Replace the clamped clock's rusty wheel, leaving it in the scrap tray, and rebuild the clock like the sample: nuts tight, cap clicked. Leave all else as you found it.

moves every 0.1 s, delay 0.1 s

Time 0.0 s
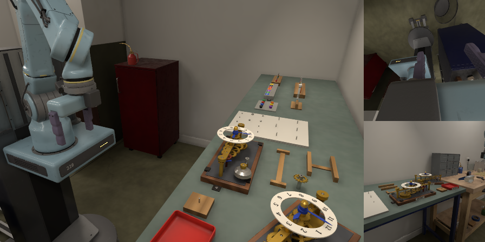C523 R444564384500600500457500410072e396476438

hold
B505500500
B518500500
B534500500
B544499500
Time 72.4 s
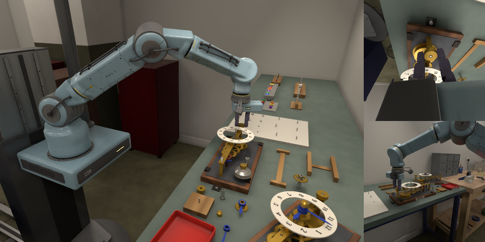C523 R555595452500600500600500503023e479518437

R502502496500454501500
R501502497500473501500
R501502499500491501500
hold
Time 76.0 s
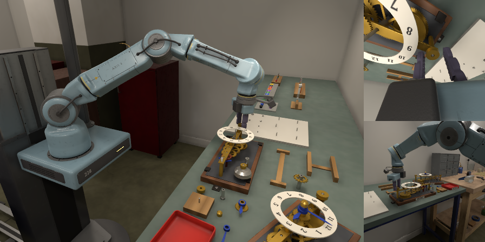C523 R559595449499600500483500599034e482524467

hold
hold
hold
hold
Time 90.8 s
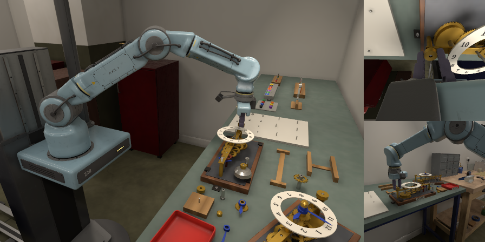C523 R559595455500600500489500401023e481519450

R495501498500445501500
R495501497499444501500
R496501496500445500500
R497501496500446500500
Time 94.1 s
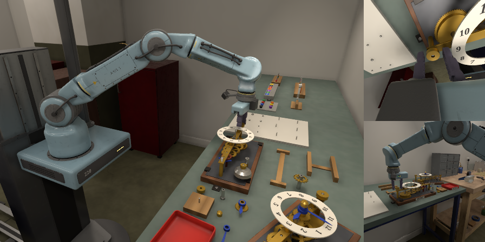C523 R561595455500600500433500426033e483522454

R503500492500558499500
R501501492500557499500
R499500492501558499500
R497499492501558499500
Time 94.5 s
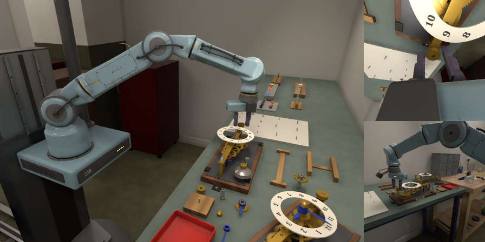C523 R562595452500600499400500504033e483524458

R496499493500558500500
R495500494500557500500
R494501495500558499500
R493500497500553499500
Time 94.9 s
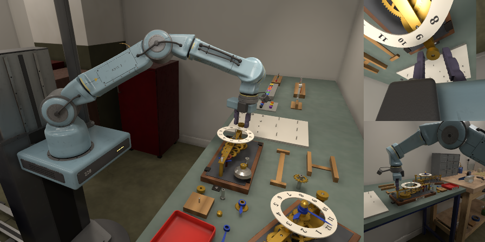C523 R561595449500600500439500579033e483524462

R495500501500532500500
R498500503500511500466
R499500502
hold
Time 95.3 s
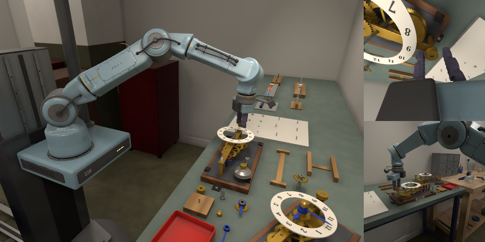C523 R559595449500600500485500599032e482523467

hold
hold
hold
R501500500500494500500
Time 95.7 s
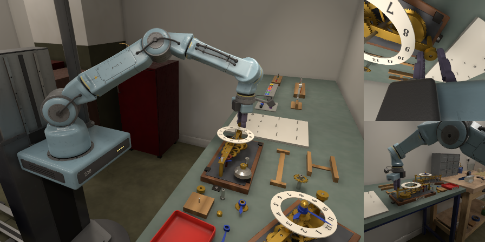C523 R559595449500600500485500599023e482523467

R502500501500475500500
R504500502500456500500
R504500503500448501500
R504499504500445501500
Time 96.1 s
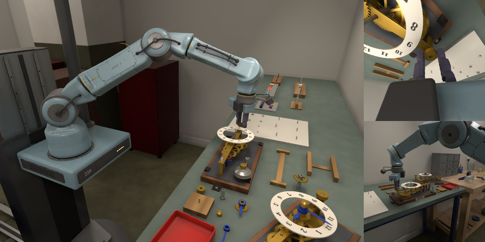C523 R560595450500600500452500588023e482523464

R503499504500445501500
R502499505500447501500
R501499505500446501500
R500499505500445501500
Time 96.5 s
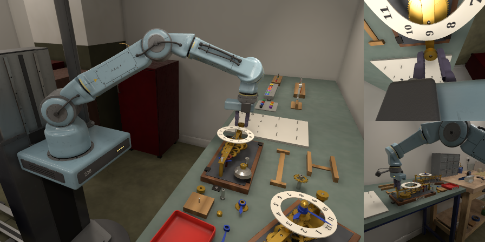C523 R561595452500600500403500525023e483522459

R499499505500446501500
R498499505500446501500
R497499504500446501500
R496499503499446501500
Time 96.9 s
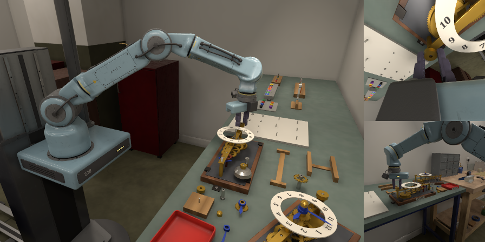C523 R561594454500600500416500446023e482521454

R495499503499446501500
R495499502500446501500
R495499500500446501500
R495499499499446500500
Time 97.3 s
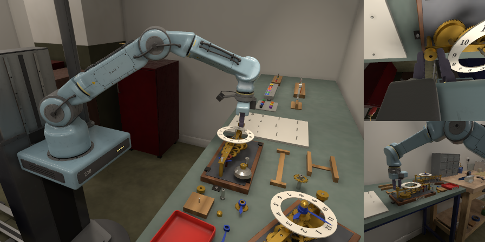C523 R559594455500600500480500402023e481519450

R495499498499445500500
R495499497499446500500
R496499496500447500500
R496499496500446500500
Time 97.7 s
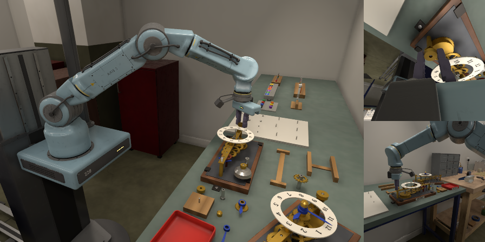C523 R557594455500600500558500418023e480517444

R498499495499446500500
R498499494499445501500
R500499494500447500500
R500499495500452500500
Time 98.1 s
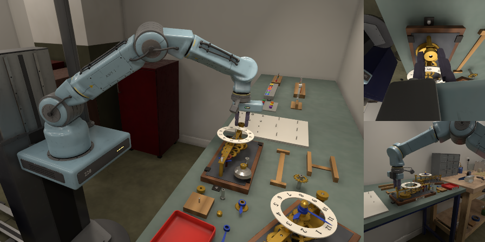C523 R555594453500600500599500486023e479517438

R500500497500470500500
R500500499500489501500
hold
hold
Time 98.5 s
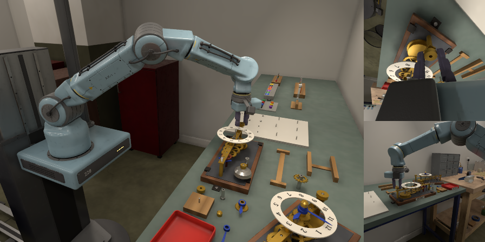C523 R555594451500600500595500532023e479518435

R500493500
R500485500
R500477500
R500474501500501500500
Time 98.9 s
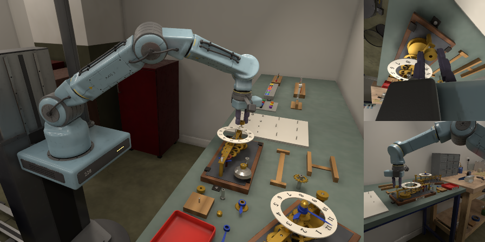C523 R556591451500600500595500532023e479517435

R499482505500505500500
R499495510500511500500
R497515518500519500500
R496530524500526500500
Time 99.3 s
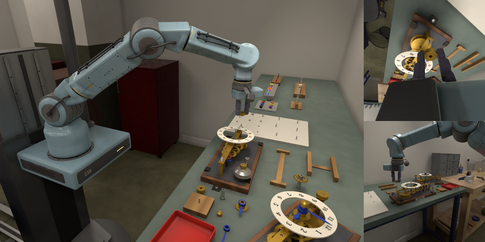C523 R555583453500600500597500524023e477515437

R496538528500530499500
R496541529500532499500
R495540528500531500500
R496538524500527500500
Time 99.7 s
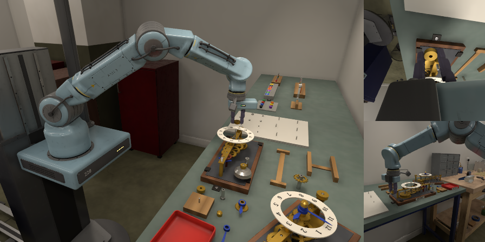C523 R554598465500600500598500482023e480518444

R498531515500517499500
R499524506500508499500
R500515502
R500509501
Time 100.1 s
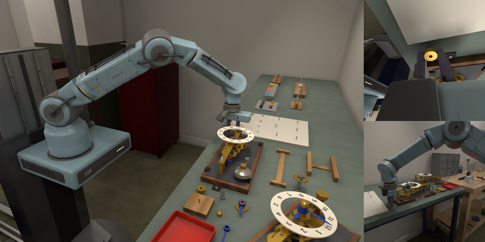C523 R552612472500600500590500456023e484523450

R500503500
hold
hold
R500500500500500500500
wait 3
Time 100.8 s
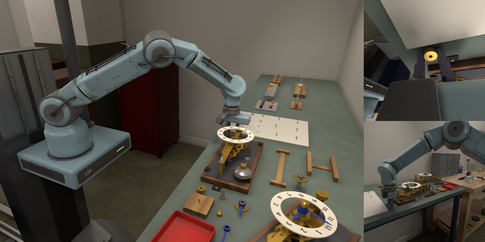C523 R552614472501600500589499455023e484524450

R500500500500500500511
hold
hold
hold
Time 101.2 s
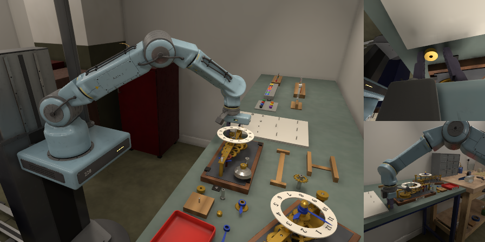C523 R552614472501600500589499455034e484524450

R500499500
R498495500
R497488500500500501500
R498479498
R499471492
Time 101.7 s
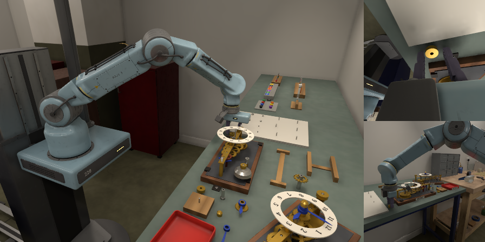C523 R552611472500600500589500455034e483522450

R497463482
R496461473500500500488
R495464465
R494471459
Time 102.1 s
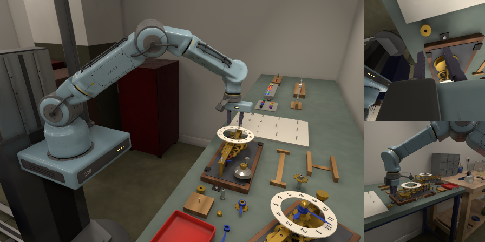C523 R551597465500600500589500455033e478514446

R493479454
R492485452
R492490453
R494492458
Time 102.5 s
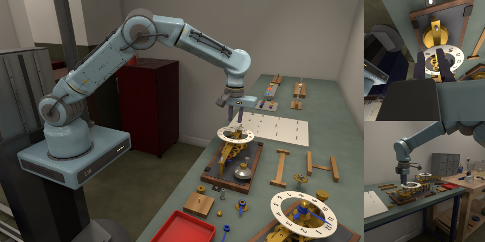C523 R548587446500600500589500455022e472508436

R496495472
R498498486
hold
R500500498
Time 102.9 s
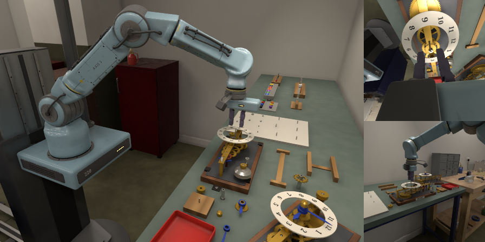C523 R546584433500600500589500455022e469506430

R500500500
hold
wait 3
R500505501
R501511501
